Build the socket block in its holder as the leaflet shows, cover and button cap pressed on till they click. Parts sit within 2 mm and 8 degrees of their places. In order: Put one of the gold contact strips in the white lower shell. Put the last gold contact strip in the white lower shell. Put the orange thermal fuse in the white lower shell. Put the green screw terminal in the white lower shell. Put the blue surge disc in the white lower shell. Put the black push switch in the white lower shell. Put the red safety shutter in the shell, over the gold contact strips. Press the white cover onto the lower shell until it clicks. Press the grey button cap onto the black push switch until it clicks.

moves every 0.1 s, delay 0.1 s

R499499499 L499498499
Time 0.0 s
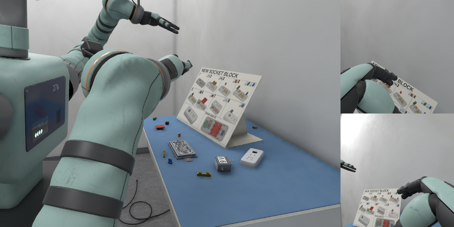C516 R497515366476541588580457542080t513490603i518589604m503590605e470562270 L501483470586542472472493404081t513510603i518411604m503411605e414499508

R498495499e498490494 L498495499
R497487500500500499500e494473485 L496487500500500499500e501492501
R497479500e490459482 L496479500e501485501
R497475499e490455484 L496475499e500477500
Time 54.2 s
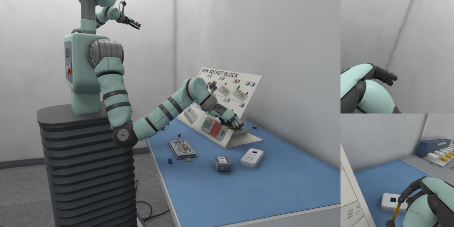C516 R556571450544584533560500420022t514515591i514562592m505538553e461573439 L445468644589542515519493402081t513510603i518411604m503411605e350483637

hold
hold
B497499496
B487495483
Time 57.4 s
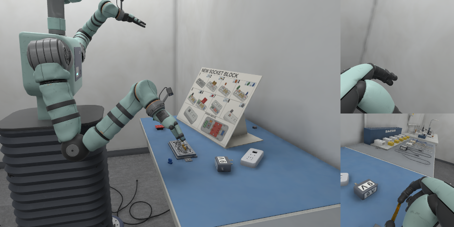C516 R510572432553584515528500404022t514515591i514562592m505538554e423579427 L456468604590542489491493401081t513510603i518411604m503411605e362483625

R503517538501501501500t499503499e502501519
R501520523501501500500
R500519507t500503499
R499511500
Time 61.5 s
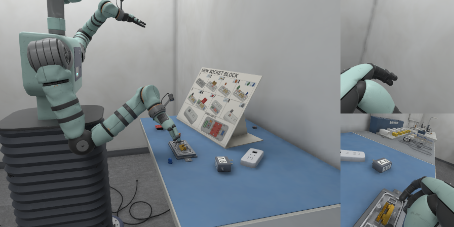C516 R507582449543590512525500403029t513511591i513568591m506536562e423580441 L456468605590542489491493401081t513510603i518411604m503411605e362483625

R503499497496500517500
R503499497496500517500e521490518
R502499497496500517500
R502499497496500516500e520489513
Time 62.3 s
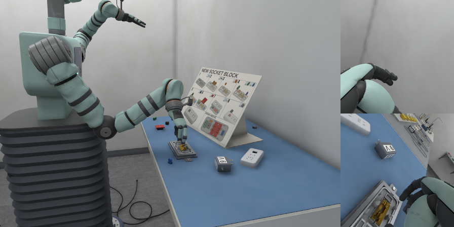C516 R508583447493600498526500403029t513511591i513568591m506536562e439571456 L456468605590542489491493401081t513510603i518411604m503411605e362483625

R502502498496500516500
R502502498496500515500
R501501498497500514500
R500502499498499510500
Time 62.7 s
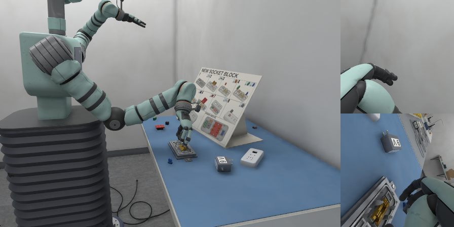C516 R509584447468594492525500403029t513511591i513568591m506536562e447565463 L456468605590542489491493401081t513510603i518411604m503411605e362483625

R500503499498499506500
R500502499499500503500
hold
hold
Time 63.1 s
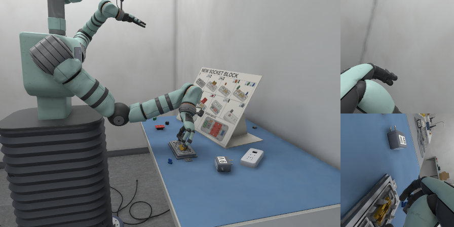C516 R509585447457590489526500403029t513511591i513568591m506536562e449562465 L456468605590542489491493401081t513510603i518411604m503411605e362483625

R499501499
R499504500
R499505499
R499505499
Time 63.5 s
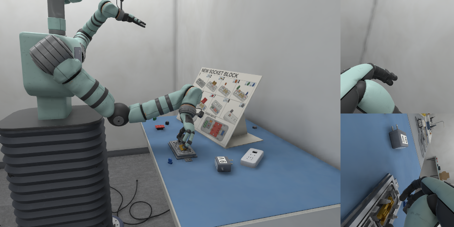C516 R509587447458590489526500403029t513511591i513568591m506536562e449562465 L456468605590542489491493401081t513510603i518411604m503411605e362483625

R499504499
R499502499
hold
R500500499
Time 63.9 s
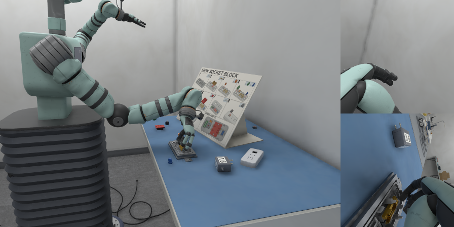C516 R509588447458590489526500403029t513511591i513568591m506536562e449563464 L456468605590542489491493401081t513510603i518411604m503411605e362483625

Rt500503500i500497500
Rt500506500i500495500
R499498499
Rt501504500i501495500
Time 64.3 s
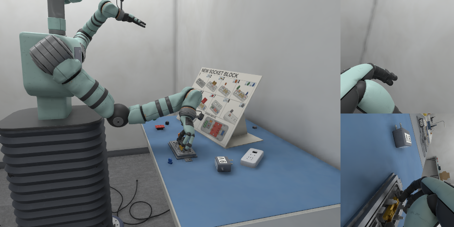C516 R509589447458590489526500403024t513514591i513565592m506536562e449563464 L456468605590542489491493401081t513510603i518411604m503411605e362483625

Rt500498500i500499500
Rt500500499i500497499
Rt500502499i500497499m500500498
Ri500496499m500500497
Rt501504499i501496499
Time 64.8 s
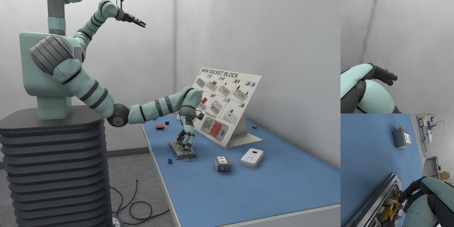C516 R509588447458590489526500403022t513515590i514562591m506537562e449562464 L456468605590542489491493401081t513510603i518411604m503411605e362483625

Rm500500497
Rt501504499i501495499
Ri500496499
Rt500501500i500498500m500500501
Rt500499500i500501500
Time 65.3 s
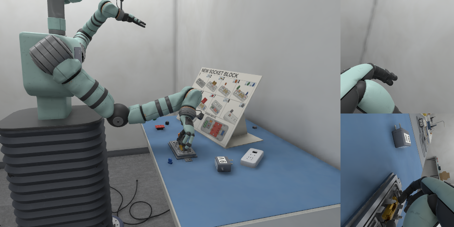C516 R509588447458590489526500403021t513515590i514562591m506537558e449562464 L456468605590542489491493401081t513510603i518411604m503411605e362483625

Rt500498500
Rt499497500i500502500
Ri500503500
Rt500498500
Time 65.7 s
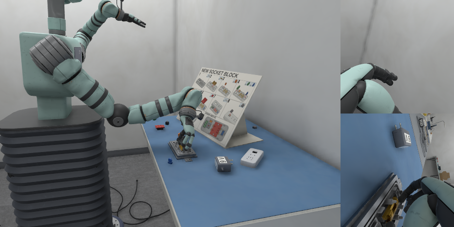C516 R509589447458590489526500403024t513513590i514564591m506537559e449563464 L456468605590542489491493401081t513510603i518411604m503411605e362483625

R499499499t501500500m500500501
Ri499501500m500500502
R499500499m500500503
Rt500499500
R499500499t500499500i500501500
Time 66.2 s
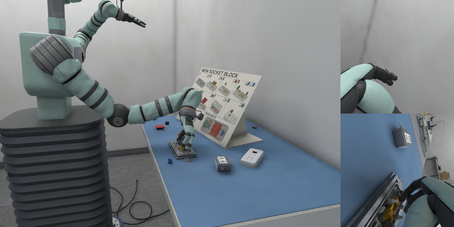C516 R509589447458590489526500403026t513513591i513566591m506536561e449563464 L456468605590542489491493401081t513510603i518411604m503411605e362483625

Rt500503500i500497500
Rt500505500i500495500
hold
Rt500499500i500499500
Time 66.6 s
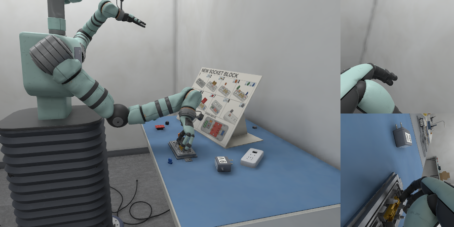C516 R509589447458590489526500403024t513514591i513564591m506537562e449563464 L456468605590542489491493401081t513510603i518411604m503411605e362483625

Rt500503499i500496499m500500499
Rt500506499i501493498m500500497
Rt500509498i501491497
Rm500500497
Rt501509498m500500497
hold
R499499498m500500497
Rt500507498i501493498
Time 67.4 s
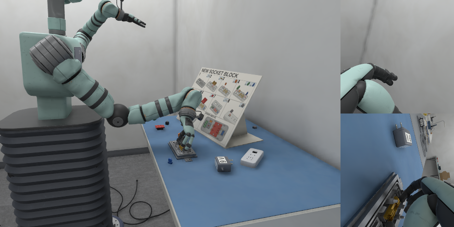C516 R509589447458590489526500403024t513514591i513564591m506537557e449563464 L456468605590542489491493401081t513510603i518411604m503411605e362483625

Rt500502500i500497500m500500501
Rt500499500i500501500
Rt500497500i500503500
Rt500497500i500504500
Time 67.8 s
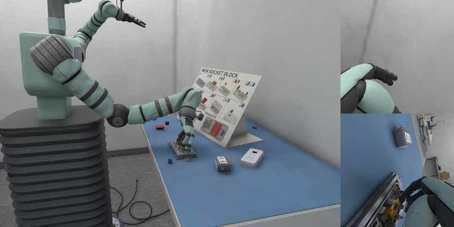C516 R509589447458590489526500403023t513514591i514563591m506537557e449563464 L456468605590542489491493401081t513510603i518411604m503411605e362483625

hold
Ri499502500
R499498499
Rt499500500
Ri500501500m500500502
Rt500502500i500497500m500500505
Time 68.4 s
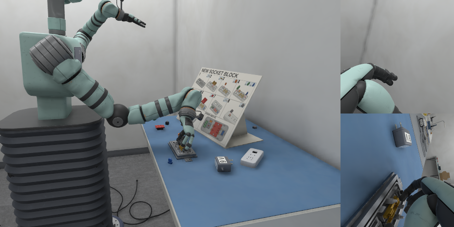C516 R509589447458590489526500403028t513511591i513567591m506537557e449563464 L456468605590542489491493401081t513510603i518411604m503411605e362483625

Rt501505500i500495501
hold
Rt501504500i501495500
Rt500499500i500498499
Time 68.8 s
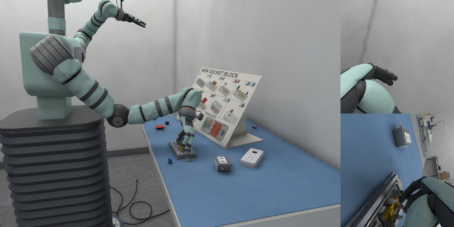C516 R509589447458590489526500403023t513515591i513564592m506537562e449563464 L456468605590542489491493401081t513510603i518411604m503411605e362483625

Rt500503499i501495498m500500498
Rt500507498i501492497m500500497
hold
Rt501506499i501494499m500500497
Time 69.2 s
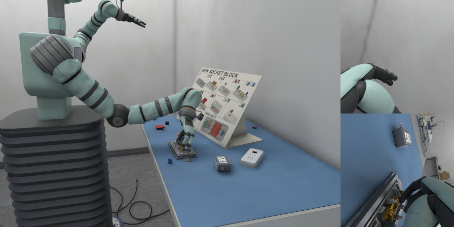C516 R509589447458590489526500403022t513515590i514562591m506537560e449563464 L456468605590542489491493401081t513510603i518411604m503411605e362483625

Rt501506499m500500497
Rt501507499i501493499
Rt501508498i501492498m500500497
hold
R499500499
R499499499500500499500m500500498
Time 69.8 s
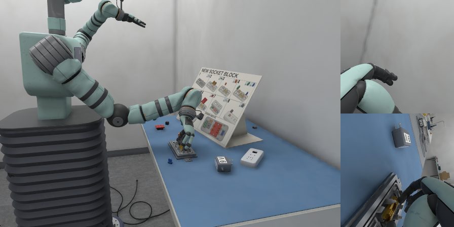C516 R509588447458590489526500403021t513515591i514562591m506537556e449563464 L456468605590542489491493401081t513510603i518411604m503411605e362483625

R499498498500500498500
R498497498502500495500
R498496499503500491500m500501499e493508492
R497495498503500487500e489512487
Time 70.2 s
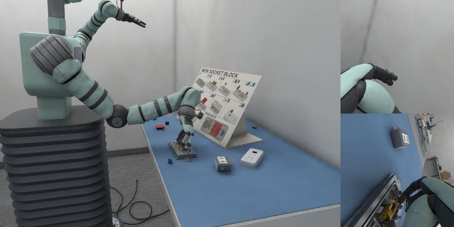C516 R509588447462592490526500403021t513516591i514562591m506537554e447564463 L456468605590542489491493401081t513510603i518411604m503411605e362483625

R497496498503500484500e486514485
R497497498504500483500
R497498498505500483500
R497498498504500483500
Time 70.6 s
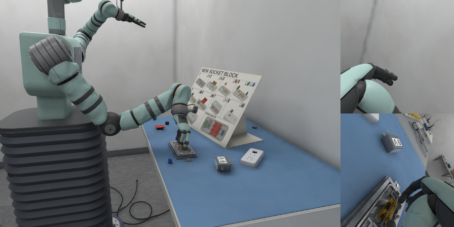C516 R509587447484599495526500403021t513516591i514562591m506538553e441570457 L456468605590542488491493401081t513510603i518411604m503411605e362483625

R497499499504500483500
R497499499505500483500
R497499498504500483500
R497500497504500483500e483509472
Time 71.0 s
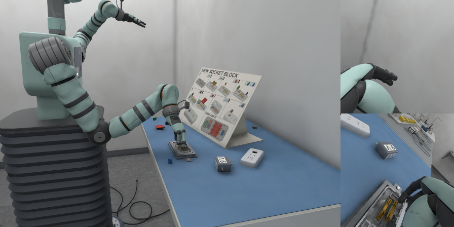C516 R509587447510599503526500403021t513516591i514562591m506538553e433575449 L456468605590542488491493401081t513510603i518411604m503411605e362483625

R497500498505500482500
R497500498505500482500
R498501498504500483500
R498501499504500485500e486502474
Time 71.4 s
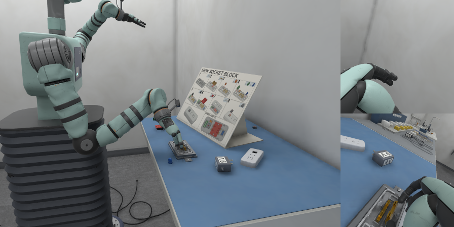C516 R508587446537593509526500403021t513516591i514562591m506538553e425579436 L456468604590542488491493401081t513510603i518411604m503411605e362483625

R498500499504500488500
R498500499503500491500
R498500499502500494500
hold
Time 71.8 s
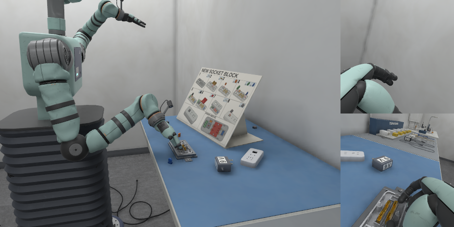C516 R508587447553583514526500403021t513516591i514562591m506538553e420580427 L456468604590542489491493401081t513510603i518411604m503411605e362483625

R499499499500500499500
hold
hold
R500499499500500497500
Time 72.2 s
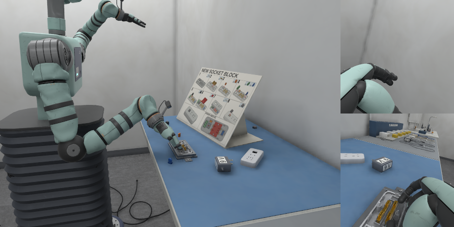C516 R508587447556582515526500403021t513516591i514562591m506538553e419580426 L456468605590542489491493401081t513510603i518411604m503411605e362483625

R501500499499500495500
R500501498499500496500
R499501499
R499501499
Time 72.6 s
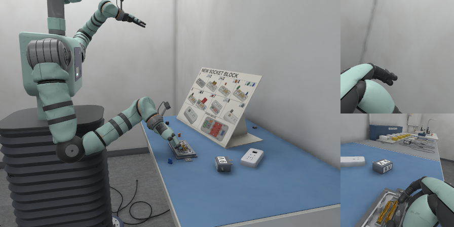C516 R509588446560579514526498403021t513516591i514562591m506538553e418579423 L456468605590542489491493401081t513510603i518411604m503411605e362483625

R500501499
hold
hold
hold
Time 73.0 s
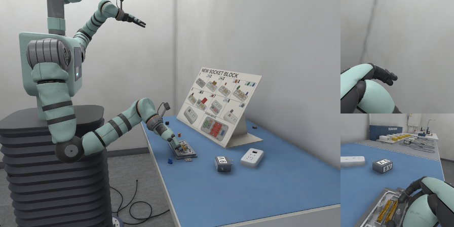C516 R509588447560579514526498403021t513516591i514562591m506538553e418579423 L456468605590542489491493401081t513510603i518411604m503411605e362483625

R499499499
Rt501506498i501494498
Rt500502500i500498500
Rt500499500i500501500
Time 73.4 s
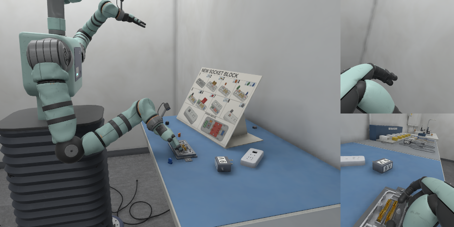C516 R509589447560579514526498403021t513516591i514562591m506538553e418579423 L456468605590542489491493401081t513510603i518411604m503411605e362483625

Rt500498500
Rt500497500i500503500
Rt498495500i499506500m500499503
Rm500499506
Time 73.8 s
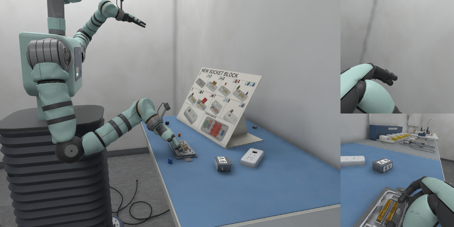C516 R509589447560579514526498403024t513514591i514563592m506538553e418579423 L456468605590542489491493401081t513510603i518411604m503411605e362483625

Rt500498500m500499506
Ri500501500m500500505
R499497499m500500504
R499494499e503499499
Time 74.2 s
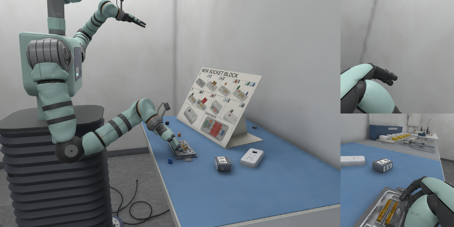C516 R509589447560579514526498403029t512511591i513568592m506537559e418579423 L456468605590542489491493401081t513510603i518411604m503411605e362483625

R499491499
R500488499
R500483500500498500500
R499480503500496500500t500503500i500497500
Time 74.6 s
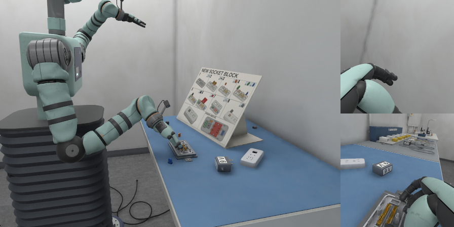C516 R509585446560579514526498403029t513511591i513568592m506537562e419579424 L456468604590542489491493401081t513510603i518411604m503411605e362483625

R498482512501491501500t501509500i501492500
R497485519500487501500t502512500i502488500e506497496
R497491523500485501500t502510500i502488500e507496491
R498497525500483501500i501495500
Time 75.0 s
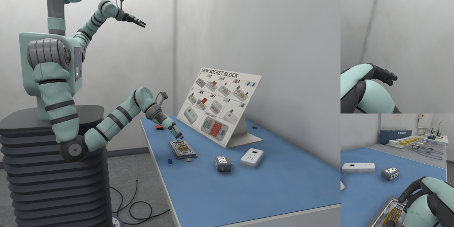C516 R508578452557579522538498408019t513518591i514561592m506537562e421579424 L456468605590542489491493401081t513510603i518411604m503411605e362483625

R498500524500483501500t500503500i500496500
R498502523500483501500t500503500
R498504524500483502500t499495499i500496499
R497505524500484502500t500498500i500499500e509495488
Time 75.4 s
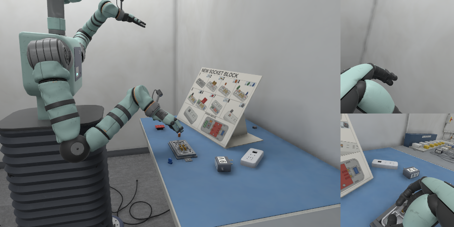C516 R507578464548581535560498420008t514524591i515554592m506537562e424577420 L456468605590542489491493401081t513510603i518411604m503411605e362483625

R497506523500485501500t500500499
R498507522500485501500t500504499i500497499m500500499
R498506519501488501500t500501500i500500501m500500501
R498505515501491501500t500501500i500499500
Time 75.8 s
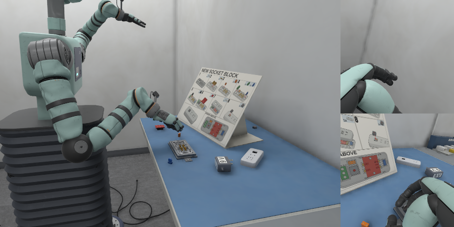C516 R505581475537582544577499437008t514524590i515553592m506537562e428575416 L456468605590542489491493401081t513510603i518411604m503411605e362483625

R499502508500495500500t500502500i500501500m500500501
hold
Ri500501500
hold
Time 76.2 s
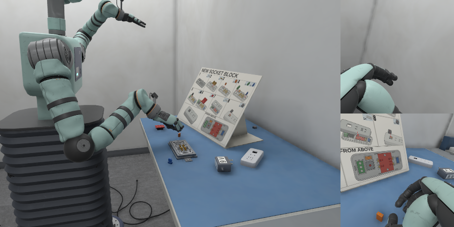C516 R505583479533582547583499444006t514526590i515552591m506536563e429574416 L456468605590542489491493401081t513510603i518411604m503411605e362483625

R500499500
R504502504501505500500
R508505509501510500500
R509508511500513500500e504505529
R507511511500514500500e503504528
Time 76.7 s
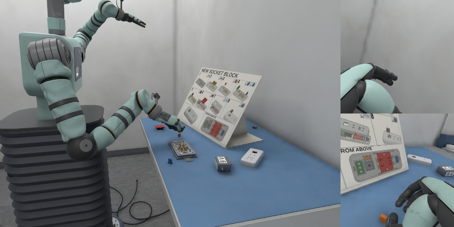C516 R507585481536582545578500437006t514526590i515553592m506536563e430576421 L456468604590542489491493401081t513510603i518411604m503411605e362483625

R504513507500510500500
R501512502
R499506499
R499501498
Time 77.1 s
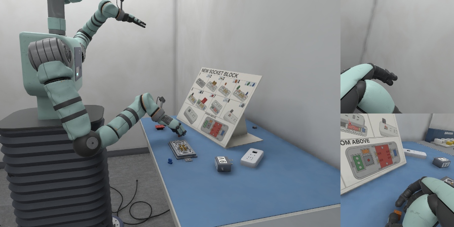C516 R509590485542582539568500427006t514526590i515553592m506536563e430577429 L456468605590542488491493401081t513510603i518411604m503411605e362483625

hold
hold
Rt500501500i500497500
Rt500504500i500495500
